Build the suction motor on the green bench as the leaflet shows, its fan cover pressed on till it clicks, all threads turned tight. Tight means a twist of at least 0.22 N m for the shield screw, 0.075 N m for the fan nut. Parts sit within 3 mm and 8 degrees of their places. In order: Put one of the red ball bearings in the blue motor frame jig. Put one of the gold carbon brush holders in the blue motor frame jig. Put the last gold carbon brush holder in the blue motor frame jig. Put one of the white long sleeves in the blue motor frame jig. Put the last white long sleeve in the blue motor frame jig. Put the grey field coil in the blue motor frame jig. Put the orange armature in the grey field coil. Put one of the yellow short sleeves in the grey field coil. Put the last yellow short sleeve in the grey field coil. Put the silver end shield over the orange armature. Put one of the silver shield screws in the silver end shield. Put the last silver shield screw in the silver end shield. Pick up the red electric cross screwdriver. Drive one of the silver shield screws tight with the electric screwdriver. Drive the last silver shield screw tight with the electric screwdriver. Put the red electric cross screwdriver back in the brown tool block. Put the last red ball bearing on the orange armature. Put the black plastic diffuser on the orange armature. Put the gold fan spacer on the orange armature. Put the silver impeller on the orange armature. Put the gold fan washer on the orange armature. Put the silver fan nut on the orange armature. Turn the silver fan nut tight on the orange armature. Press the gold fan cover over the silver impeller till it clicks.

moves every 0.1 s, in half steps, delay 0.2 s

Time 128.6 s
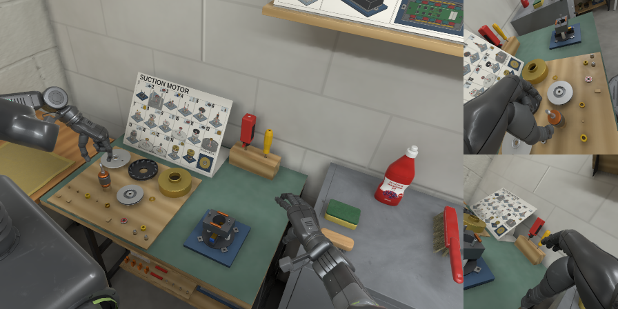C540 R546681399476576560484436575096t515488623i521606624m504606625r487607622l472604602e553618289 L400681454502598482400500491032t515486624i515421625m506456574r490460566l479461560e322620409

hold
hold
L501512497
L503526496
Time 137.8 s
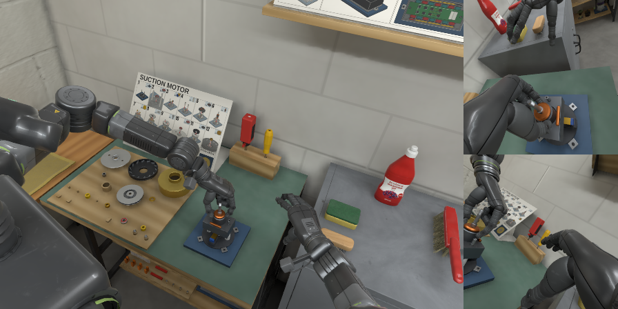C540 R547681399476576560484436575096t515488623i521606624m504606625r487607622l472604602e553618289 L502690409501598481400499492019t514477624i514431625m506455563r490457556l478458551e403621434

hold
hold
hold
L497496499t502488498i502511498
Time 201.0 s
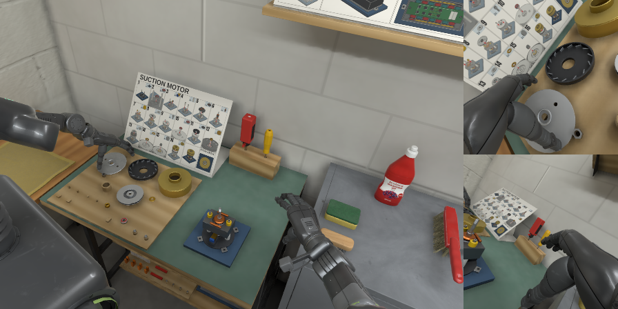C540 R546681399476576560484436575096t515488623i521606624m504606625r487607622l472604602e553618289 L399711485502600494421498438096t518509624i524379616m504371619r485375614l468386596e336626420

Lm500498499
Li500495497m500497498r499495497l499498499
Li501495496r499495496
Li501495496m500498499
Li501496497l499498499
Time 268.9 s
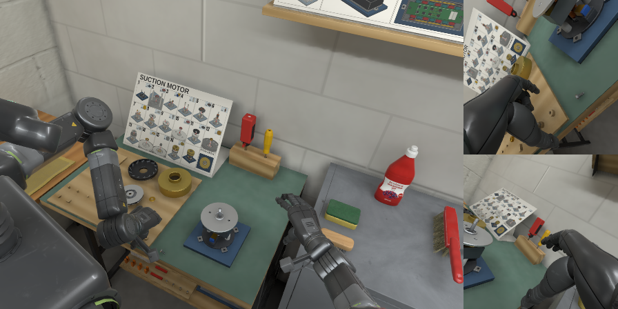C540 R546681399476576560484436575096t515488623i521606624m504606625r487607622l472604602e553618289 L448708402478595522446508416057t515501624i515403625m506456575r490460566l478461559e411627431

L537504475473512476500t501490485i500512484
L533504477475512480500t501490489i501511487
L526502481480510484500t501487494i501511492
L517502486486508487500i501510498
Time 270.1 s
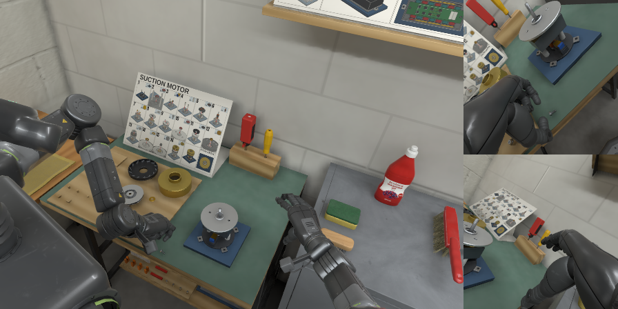C540 R546681399476576560484436575096t515488623i521606624m504606625r487607622l472604602e553619289 L459710394500600500437500422014t517475606i518437607m506456573r490460565l479461558e403627433

Lt500499500i500501500
L498508501t500499500i500500501
L498518501t500499500i500501500
L498530501t500497499i500503499m500500497r500500498l500500498
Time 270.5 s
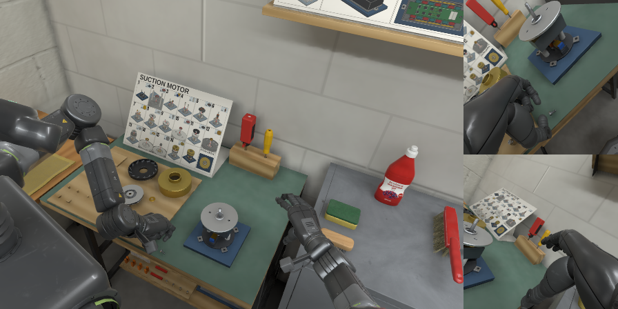C540 R546681399476576560484436575096t515488623i521606624m504606625r487607622l472604602e553619289 L459710394500600500437500422010t517472606i518437607m507456574r490460566l479461559e403627433

L498536501t500498500i499500500m499500500r500500501l500500501
L497534499i500499500m500500501r500500501l500500501e493538495
L497526499e487536498
L496514500
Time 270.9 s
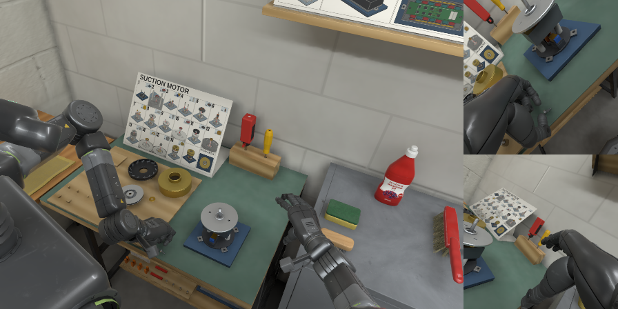C540 R546681399476576560484436575096t515488623i521606624m504606625r487607622l472604602e553619289 L459717394500600500437500422008t517470606i518438607m506456573r490460566l479461559e403631433

hold
hold
hold
hold
L500502500
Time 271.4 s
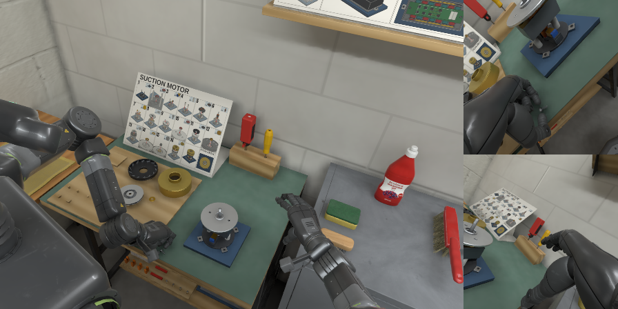C540 R546681399476576560484436575096t515488623i521606624m504606625r487607622l472604602e553619289 L459719394500600500437500422008t517469606i518436608m507456575r490460566l479461560e402636432

L500504500
L498504501
L497502499
hold
Li499500502
Lt500501501
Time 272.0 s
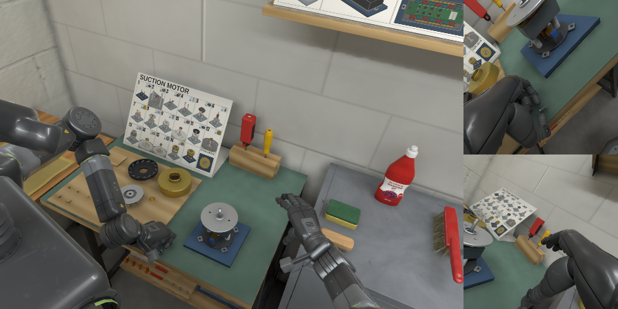C540 R546681399476576560484436575096t515488623i521606624m504606625r487607622l472604602e553619289 L459720394500600500437500422008t517469606i518437607m507456575r490460566l479461560e402637432

Lt500495500i500504501
Lt500495500
Li500505500
Li500505500
Lt500499500
Lt500499500i500504501
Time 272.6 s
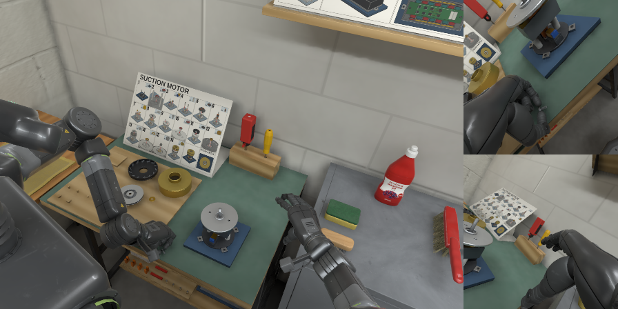C540 R546681399476576560484436575096t515488623i521606624m504606625r487607622l472604602e553619289 L459720395500600500437501422002t517465606i518440607m507456574r490460566l479461560e402637432

Lt500502500i500500501
Lt500500499i500501499m500500499r500500499l500500499
Lt501498498i501502498m500500497r500500497l500500497
Lt501496499i501504499l501500497
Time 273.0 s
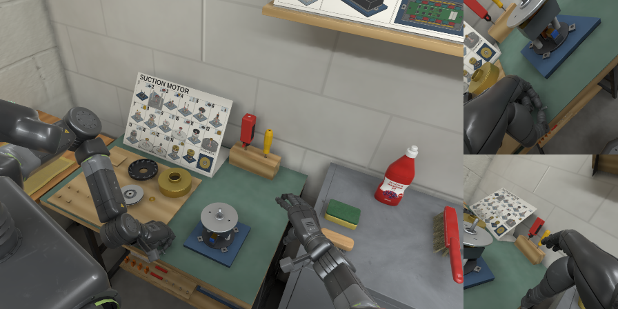C540 R547681399476576560484436575096t515488623i521606624m504606625r487607622l472604602e553619289 L460720395501600500437501422000t517465606i519443608m507456574r490460566l479461560e402636432

Lm500500497r500500497
Lm500500497r500500497l501499498
Lt500497499m500500497r500500497l500500498
Lm500500497r500500497l500500498
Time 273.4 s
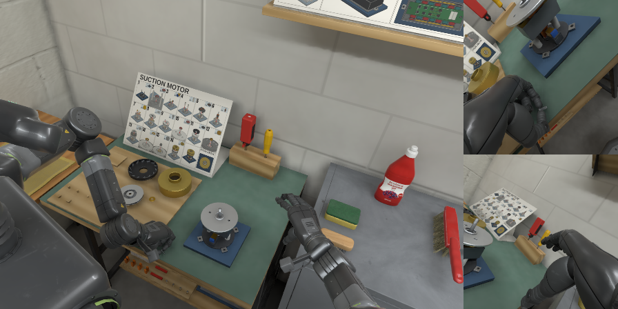C540 R546681399476576560484436575096t515488623i521606624m504606625r487607622l472604602e553619289 L459720395500600500437500422000t518464606i519445607m507456571r490460563l479461557e402637432

Lm500500497r500500497l500500498
hold
L496498497m500500497r500499498l500499498
L496494497
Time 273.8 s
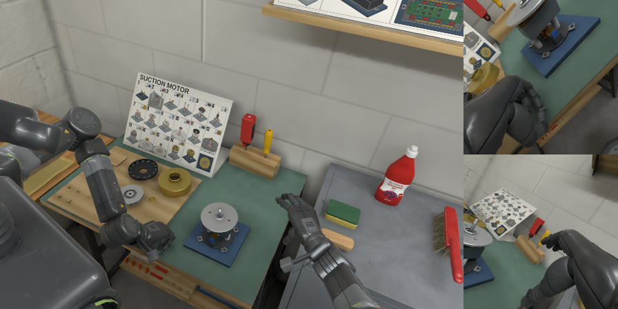C540 R546681399476576560484436575096t515488623i521606624m504606625r487607622l472604602e553619289 L459720395500600500437500422000t518464606i519445607m507456568r491460560l479461554e402637432

L497488499
L498486501i500504499m500499499r499499499l500499499
L497484499
L497488499
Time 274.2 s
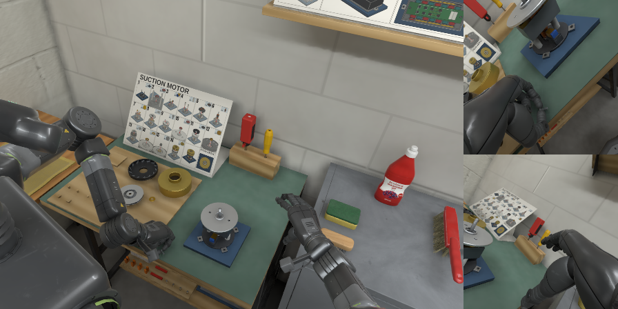C540 R547681399476576560484436575096t515488623i521606624m504606625r487607622l472604602e553619289 L459719394500600500437500422000t518464606i519445608m507456565r491459558l479460552e402636432

L497492499
hold
hold
hold
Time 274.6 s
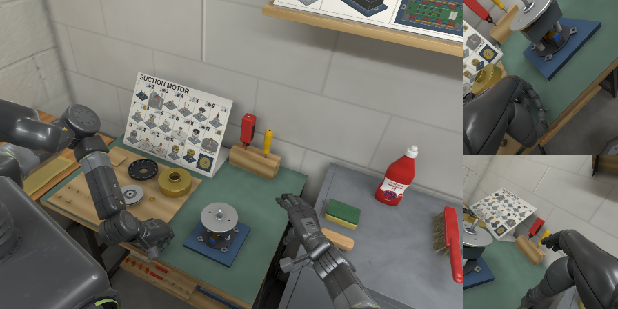C540 R546681399476576560484436575096t515488623i521606624m504606625r487607622l472604602e553619289 L459717394500600500437500422000t518464606i519445608m507455564r490459557l478459552e401635433

hold
L497486499
L499470498
L501448502e498462505
L505432504e498452505
L513430507505508502500e505446504
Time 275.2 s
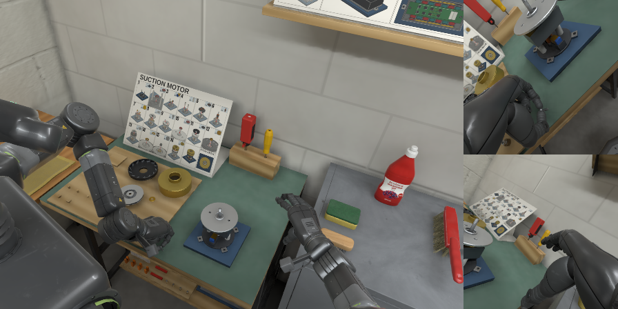C540 R546681399476576560484436575096t515488623i521606624m504606625r487607622l472604602e553619289 L459713394500600500437500422000t518464606i519445608m507455564r490459557l478459552e401634433

L520438507511520503500e512446500
L524452507522536506500e521446497
L524466507530548509500e525450495
L530474509534556508500e527452492
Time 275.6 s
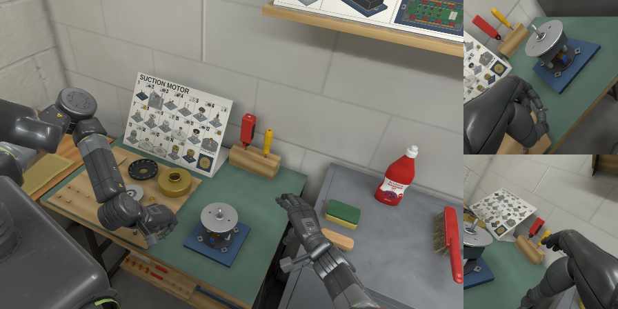C540 R546681399476576560484436575096t515488623i521606624m504606625r487607622l472604602e553619289 L462700396499600505431503428000t518464606i519445608m507455564r490459557l478459552e402623434

L532478512534556508500e521452493
L536478515534556508500i501504497r500499500
L536480515533556509500e503474496
L537480514533556509500e494482501
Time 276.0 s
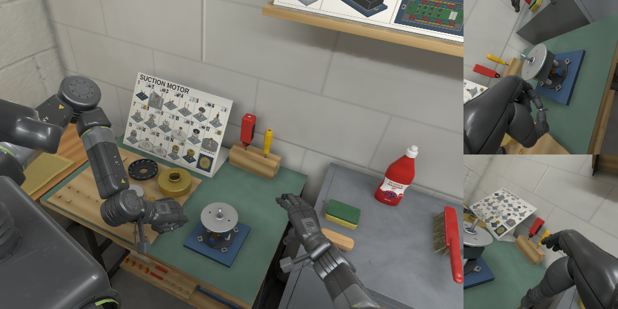C540 R546681399476576560484436575096t515488623i521606624m504606625r487607622l472604602e553619289 L469695399499596529409511461000t518464606i519445608m507455564r490459557l478459552e407613432

L536478515532556505500e482490505
L534480516532556496500e466512509
L531480519530556488500e442530516
L529480520528556480500e427542517
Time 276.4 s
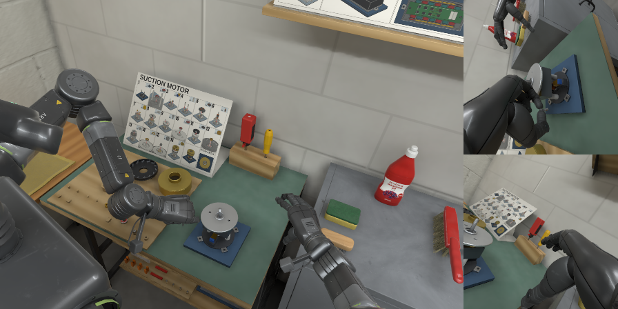C540 R546681399476576560484436575096t515488623i521606624m504606625r487607622l472604602e554619289 L477691403510587549401510501000t518464606i519445608m507455564r490458557l478459552e407609432

L529482520528558476500e426534516
L529482520525556475500e432530510
L532478521525556475500e439524506
L532482521525558475500
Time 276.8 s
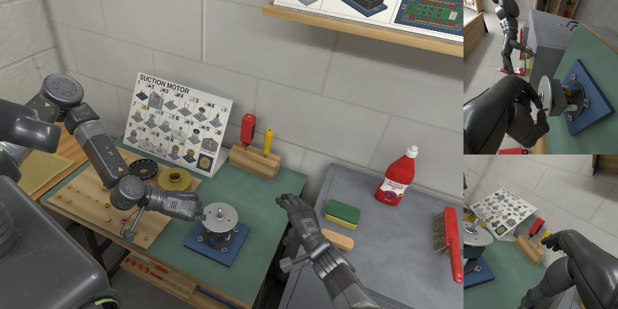C540 R546681399476576560484436575096t515488623i521606624m504606625r487607622l472604602e553619289 L485687407541573555411518542000t518464606i519445608m507455564r490458557l478459552e394615435

L532484521526556477500
L527492520523548480500
L522500515518540483500
L512512514512528489500
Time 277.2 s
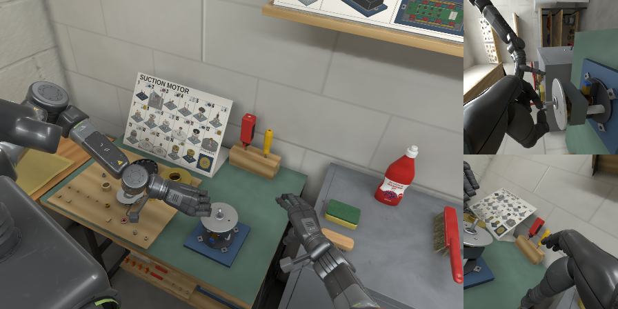C540 R546681399476576560484436575096t515488623i521606624m504606625r487607622l472604602e553619289 L494683410571554545437520575000t518464606i519445608m507455564r490458557l478459552e383621436

L501520511
L497520504
hold
hold
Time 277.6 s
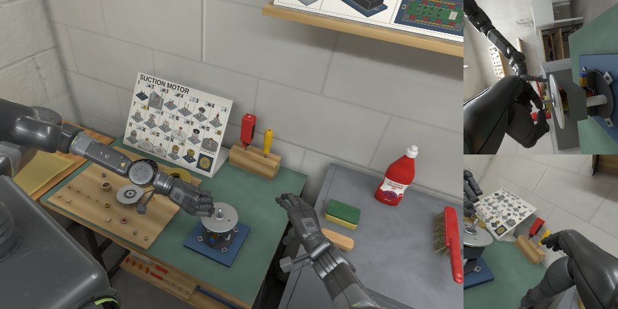C540 R546681399476576560484436575096t515488623i521606624m504606625r487607622l472604602e553619289 L496685413580547537451517586000t518464606i519445608m507455564r490458557l478459552e375638434

hold
hold
L499498498t500498500i500503498m500500501l500500501
Li500502498m500501502r500500501l500501502
Lm500501503r500501502
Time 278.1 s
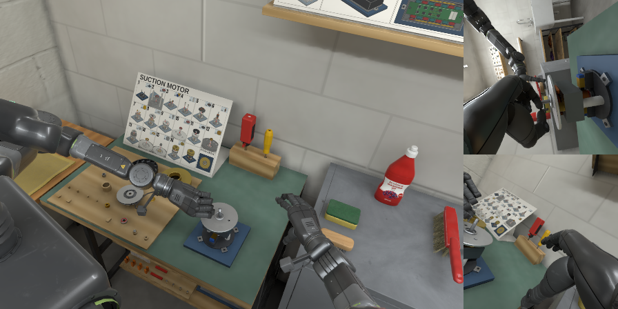C540 R546681399476576560484436575096t515488623i521606624m504606625r487607622l472604602e553619289 L496686413580547537451517585000t518464606i519445608m507455564r490458557l478459552e375641433

Ll501501502
Lr500500502
hold
L500498496501502502500
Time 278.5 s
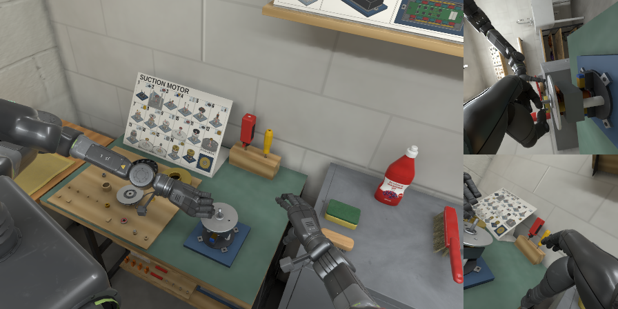C540 R546681399476576560484436575096t515488623i521606624m504606625r487607622l472604602e553619289 L496686413580547537451517585000t518464607i519445607m507456567r490459559l478460554e375641433

L498500496505502509500
L499502498506500515500
L498502501507500517500
L497506504506500515500t500498499i501503498
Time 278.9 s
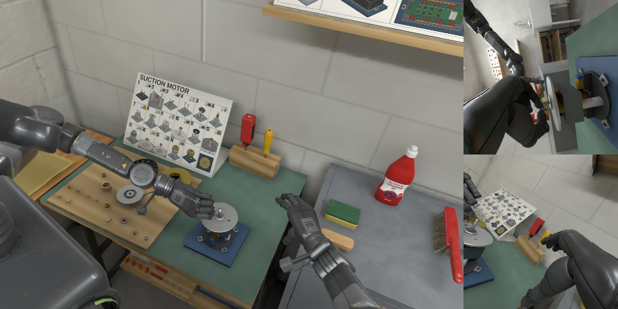C540 R546681399476576560484436575096t515488623i521606624m504606625r487607622l472604602e553619289 L496687412579549537451514586000t518464607i519445607m507456567r490458560l479460555e377638434

L496506505r500500499
L496506502l500500499
Lt500497499i500504498
Lm500500499r500500499
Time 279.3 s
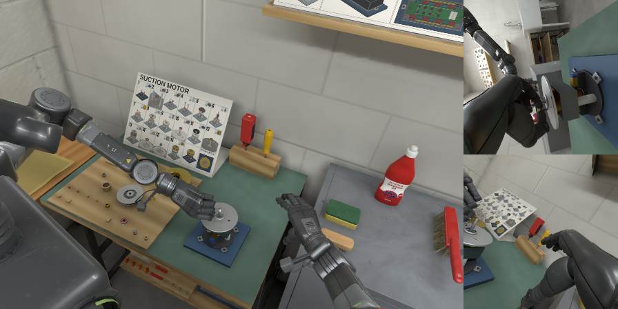C540 R547681399476576560484436575096t515488623i521606624m504606625r487607622l472604602e553619289 L496688413575554539450507586000t518464606i519445607m507456567r490458560l479460555e383626436

hold
Ll500499499
hold
Lm500499499
Li501504498r500499499
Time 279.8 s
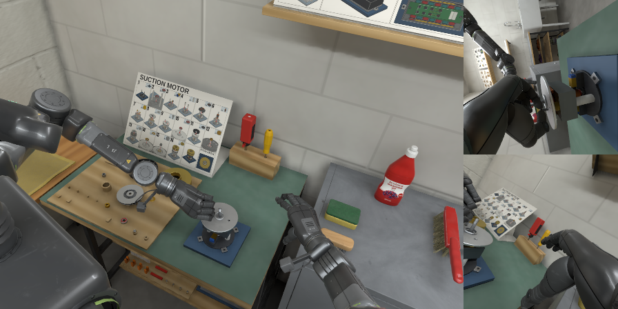C540 R546681399476576560484436575096t515488623i521606624m504606625r487607622l472604602e553619289 L496689413575554539450507586000t517464606i519445607m507456566r490458559l478459553e383626436

hold
hold
L498500496504500500500
L498502496507500501500
L499502498
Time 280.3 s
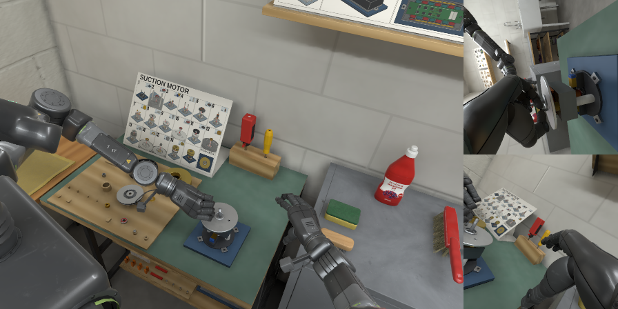C540 R546681399476576560484436575096t515488623i521606624m504606625r487607622l472604602e553619289 L496689413575554539450507586000t517464607i519445608m507455565r490458558l478459553e383626436

L499504498
hold
L497500499
hold
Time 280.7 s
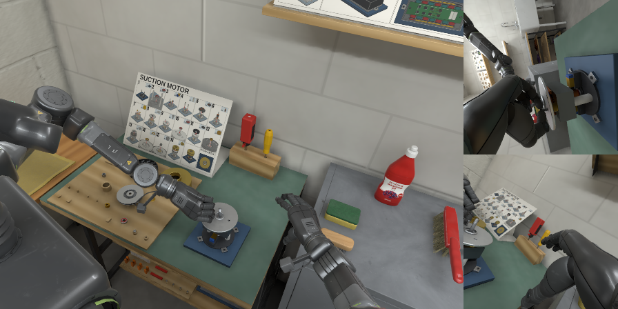C540 R546681399476576560484436575096t515488623i521606624m504606625r487607622l472604602e553619289 L496690412575553540450505587000t517464607i519445608m507455565r490458558l478459553e385624436

hold
hold
L497500499
L497502499
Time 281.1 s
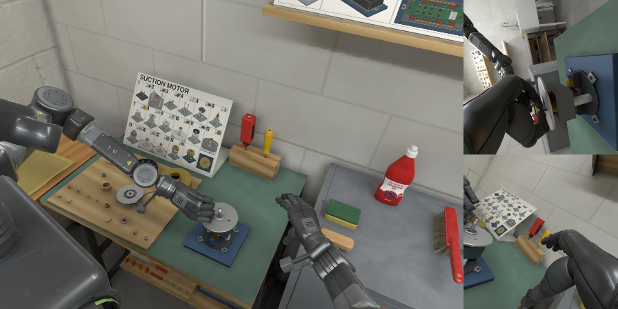C540 R546681399476576560484436575096t515488623i521606624m504606625r487607622l472604602e553619289 L496690413575553540450505587000t517464607i519445608m507455565r490458558l478459553e385625436

L497502499
hold
hold
hold
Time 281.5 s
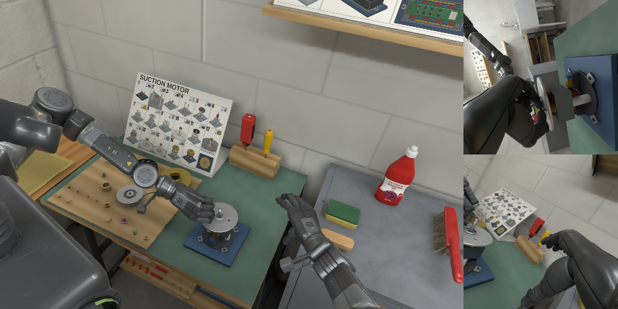C540 R546681399476576560484436575096t515488623i521606624m504606625r487607622l472604602e553619289 L496691412575553540450505587000t517464607i519445608m507455565r490458558l478459553e385625436

Lt500498499i500502499
Lt500500499i500501500
Lt500501500i500499500
Lt500502500i500498500
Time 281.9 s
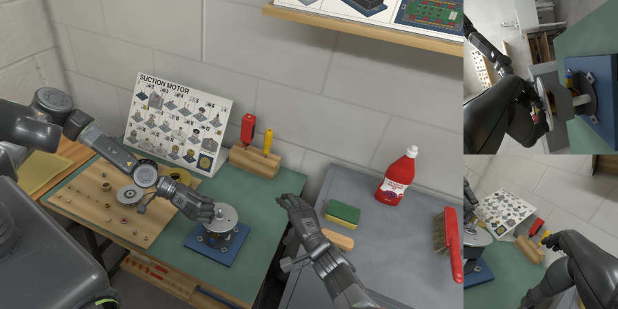C540 R546681399476576560484436575096t515488623i521606624m504606625r487607622l472604602e553619289 L496691413575553540450505587000t517464607i519445608m507455565r490458558l478459553e385625436

Lt500503500i500497499
Lt500504502i499496500
Lt500504500i499494500m500501504r500502503l501501502
Lt500502500m500500506r500502504l501502503
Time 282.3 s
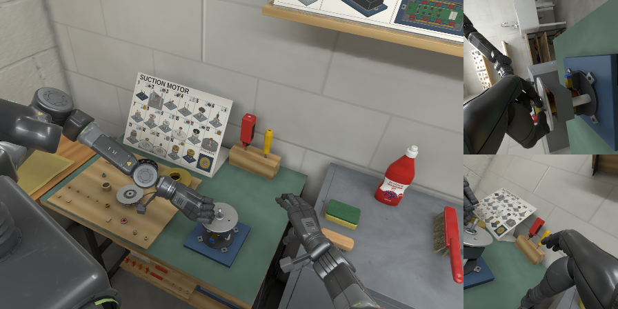C540 R546681399476576560484436575096t515488623i521606624m504606625r487607622l472604602e553619289 L496691413575553540450505587003t517467606i519443607m507455565r490458558l478459553e385625436

Lm500500506r500501503l500501502
Lm499500505r500500502l500500502
Lr500500502l500500502
hold
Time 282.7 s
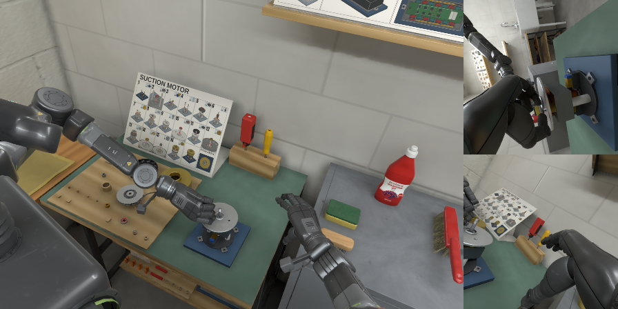C540 R546681399476576560484436575096t515488623i521606624m504606625r487607622l472604602e553619289 L496691413575553540450505587008t517469607i518437608m507456571r490459562l478460555e385625436

Lm500500501r500500502l500500502
Lr500500502
Lr500500502l500500502
L499496498t500501500i500499500
L499486498r500500501
L496474497498496501500
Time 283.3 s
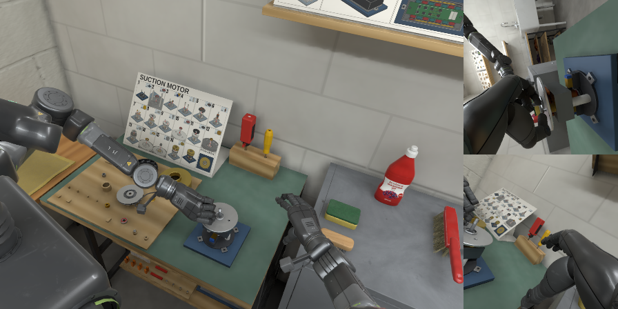C540 R546681399476576560484436575096t515488623i521606624m504606625r487607622l472604602e553619289 L496691413575553540450505587008t517469607i518437608m506456574r490459565l478461559e385625436

L484472495493482504500e521428500
L467480493488464507500e534416495
L452494492484446509500e525440495
L443508492482436512500e521472497
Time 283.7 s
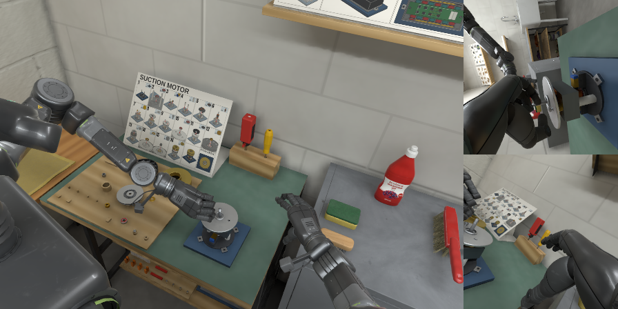C540 R546681399476576560484436575096t515488623i521606624m504606625r487607622l472604602e553619289 L494687412571555544444507582009t517470607i518436608m506456574r490459566l478461559e387619436

L442512493478434514500
L440516494478434514500
L442508493480434513500
L441514492478434514500e534512495
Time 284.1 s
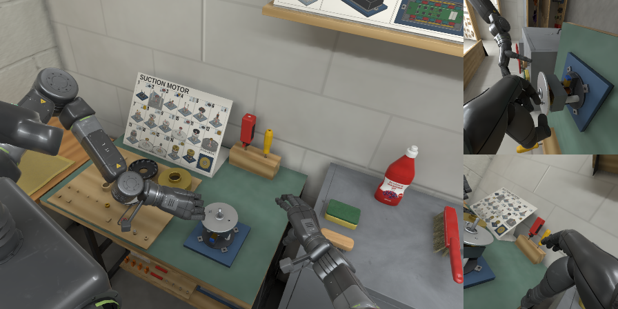C540 R546681399476576560484436575096t515488623i521606624m504606625r487607622l472604602e554619289 L483689411543568560414510550009t517470607i518436608m506456574r490459566l478461559e391611435

L442514493478432514500e537512496
L443512495479432512500e532518496
L443516495477434504500e517536498
L442510498478434494500e498542501
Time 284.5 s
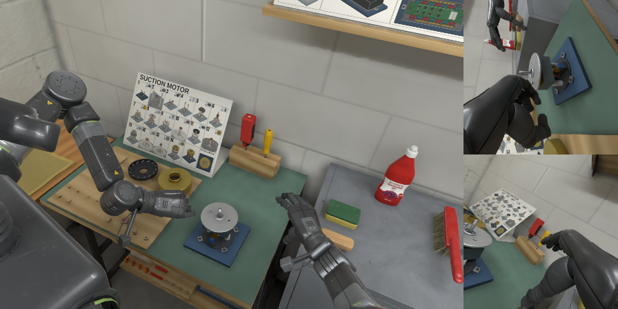C540 R546681399476576560484436575096t515488623i521606624m504606625r487607622l472604602e553618289 L470692411508579561400505506009t517470607i518436608m506456574r490459566l478461559e397612435

L437514498478432489500e488552502
L438512500479434487500e480548502
L437514498479434487500e476546502
L438514500481434486500e472546499
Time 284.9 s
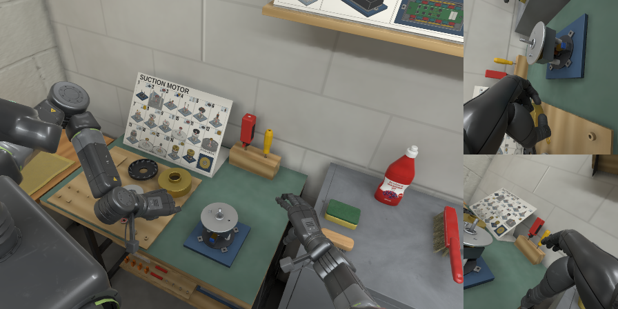C540 R546681399476576560484436575096t515488623i521606624m504606625r487607622l472604602e553618289 L457695410486588546408506460009t517470607i518436608m506456574r490459566l478461559e397620435

L438514500481434486500e463544500
L436514501479434487500e455540497
L438514500480436488500e453534498
L444516501483442489500e455528497
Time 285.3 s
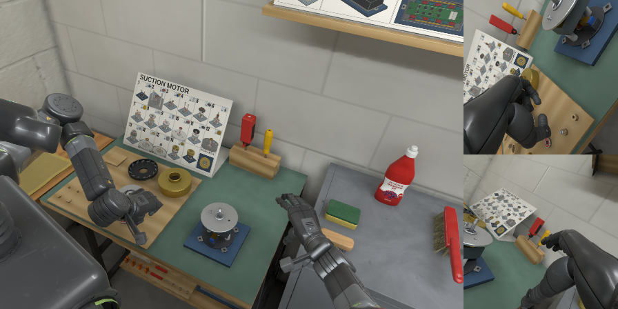C540 R546681399476576560484436575096t515488623i521606624m504606625r487607622l472604602e553619289 L445698409480595524437506423009t517470607i518436608m506456574r490459566l478461559e391629435

L463522500489464492500
L483526498
L495518498500498500500
L500506500
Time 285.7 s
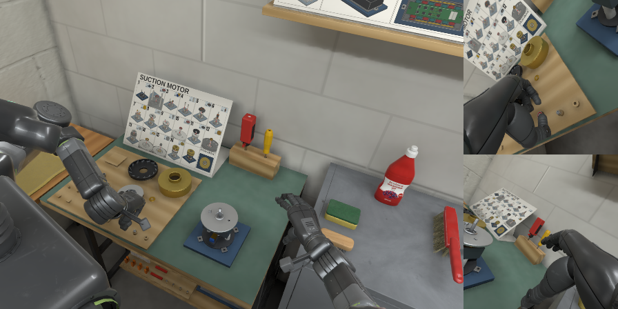C540 R546681399476576560484436575096t515488623i521606624m504606625r487607622l472604602e553619289 L435703408481598507465500406009t517470607i518436608m506456574r490459566l478461559e382635435

hold
hold
hold
L499508498
L501520497
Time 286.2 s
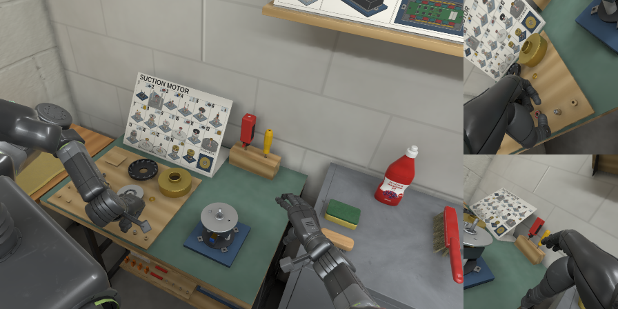C540 R546681399476576560484436575096t515488623i521606624m504606625r487607622l472604602e553619289 L435704408480598507465500406009t517470607i518436608m506456574r490459566l478461559e382636434

L501534497
L499540498
L497536499
L497526499
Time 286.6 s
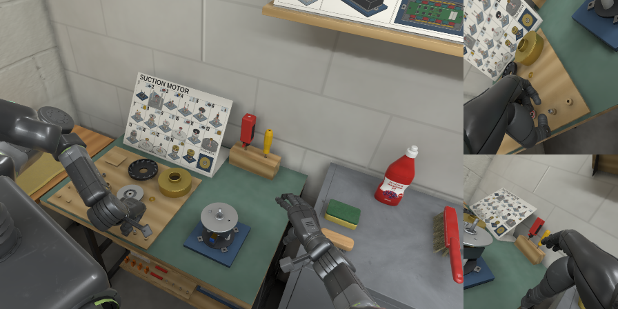C540 R546681399476576560484436575096t515488623i521606624m504606625r487607622l472604602e553619289 L436709408480598507465500406009t517470607i518436608m506456574r490459566l478461559e382639434

L499514498
hold
hold
hold
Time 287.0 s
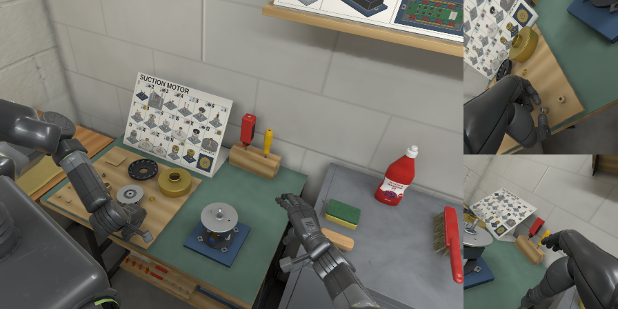C540 R546681399476576560484436575096t515488623i521606624m504606625r487607622l472604602e553619289 L436714408480598507465500406009t517470607i518436608m506456574r490459566l478461559e383642433

hold
Lt500495500i500505500
hold
Li500505500
Li500505500
Lt500499500i500505500
Lt500499500i501505500
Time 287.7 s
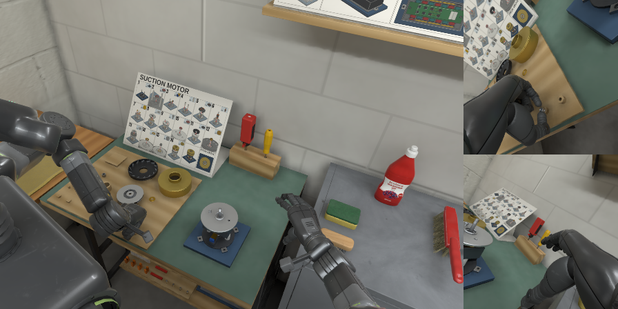C540 R546681399476576560484436575096t515488623i521606624m504606625r487607622l472604602e553619289 L436714408480598507465500406002t517466607i518440608m506456574r490459566l478461559e383642433

Lt500498500i501505500
Lt500501499i500501499
Lt501498498i501503498m500500499r500500499l501500499
Lm500500497r500500497l501500497
